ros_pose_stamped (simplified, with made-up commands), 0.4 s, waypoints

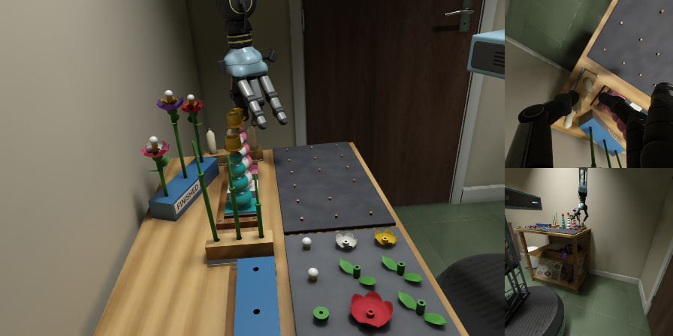R 405 691 923, -6 0 -100, -98 -19 5, 34, tips 0 -30 176, 30 117 163, 0 28 178, -30 124 157. Base. Camera -502 951 1252, 86 -24 -46, -31 -94 -10
pose: {position: {x: 0.4049, y: 0.6912, z: 0.9234}, orientation: {x: 0.769, y: -0.638, z: -0.021, w: 0.018}}
gripper: {position: 0.0343}
thumb: {thumb_x: 0.0000, thumb_y: -0.0298, thumb_z: 0.1758}
index: {index_x: 0.0303, index_y: 0.1172, index_z: 0.1635}
middle: {middle_x: 0.0000, middle_y: 0.0278, middle_z: 0.1782}
ring: {ring_x: -0.0303, ring_y: 0.1244, ring_z: 0.1572}
base: {forward: 0.0000, left: 0.0000, turn_left: 0.000}

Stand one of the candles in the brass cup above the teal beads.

pose: {position: {x: 0.4035, y: 0.6905, z: 0.8886}, orientation: {x: 0.769, y: -0.639, z: -0.021, w: 0.019}}
gripper: {position: 0.0176}
thumb: {thumb_x: 0.0000, thumb_y: -0.0203, thumb_z: 0.1757}
index: {index_x: 0.0303, index_y: 0.1247, index_z: 0.1569}
middle: {middle_x: 0.0000, middle_y: 0.0197, middle_z: 0.1782}
ring: {ring_x: -0.0303, ring_y: 0.1246, ring_z: 0.1576}
